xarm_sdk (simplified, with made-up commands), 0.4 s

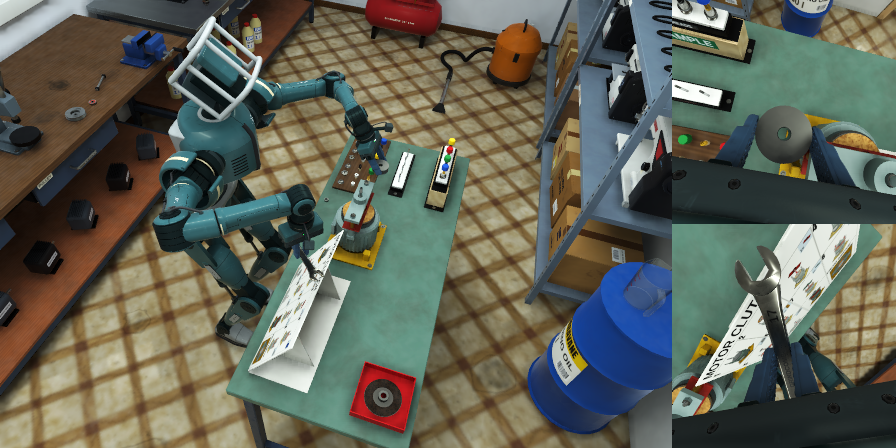R 427 -298 1100, -1 0 -100, -66 -75 0, 17. L 529 204 1027, 49 1 -87, 0 -100 -1, 57. Base. Camera 730 -1039 2150, -18 63 -76, 95 32 4
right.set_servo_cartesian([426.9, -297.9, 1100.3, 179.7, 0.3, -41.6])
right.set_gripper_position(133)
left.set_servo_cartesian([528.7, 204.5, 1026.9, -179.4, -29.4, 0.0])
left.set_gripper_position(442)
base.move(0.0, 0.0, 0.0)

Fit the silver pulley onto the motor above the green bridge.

right.set_servo_cartesian([426.8, -298.1, 1100.7, 179.8, 0.3, -41.6])
right.set_gripper_position(0)
left.set_servo_cartesian([484.1, 112.6, 1080.7, -179.4, -29.3, 0.0])
left.set_gripper_position(365)
